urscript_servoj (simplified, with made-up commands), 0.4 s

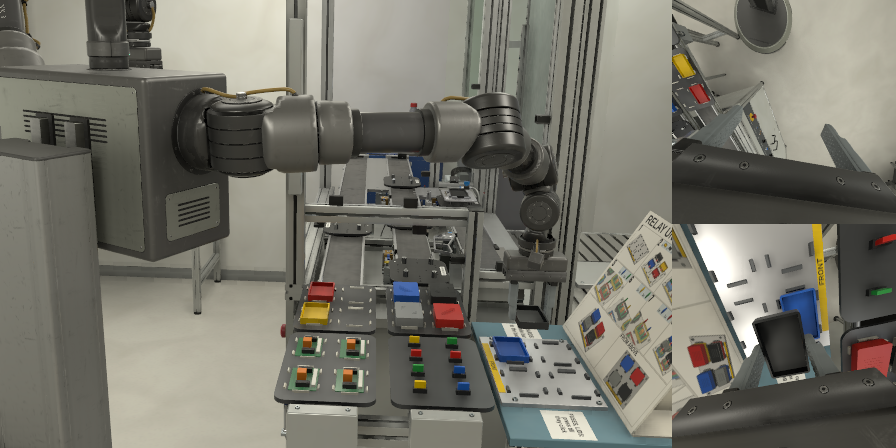R joints 95 52 -124 63 -64 16 74, 547 -568 81, 0 0 -100, -49 87 0, 55. L joints -19 142 49 127 -67 47 169, 374 293 437, 0 0 -100, 0 100 0, 110. Torso joints 937. Base. Camera -735 -925 598, 82 51 -26, 54 -84 2
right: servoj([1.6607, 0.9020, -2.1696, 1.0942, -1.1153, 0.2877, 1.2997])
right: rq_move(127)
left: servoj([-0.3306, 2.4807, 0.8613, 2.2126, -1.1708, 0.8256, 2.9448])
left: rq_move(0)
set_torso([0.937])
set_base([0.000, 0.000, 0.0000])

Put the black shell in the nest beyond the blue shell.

right: servoj([1.5193, 0.7967, -2.1791, 0.6825, -1.0988, 0.4565, 1.0693])
right: rq_move(150)
left: servoj([-0.3285, 2.4808, 0.8610, 2.2116, -1.1724, 0.8281, 2.9430])
set_base([0.000, 0.000, 0.0003])
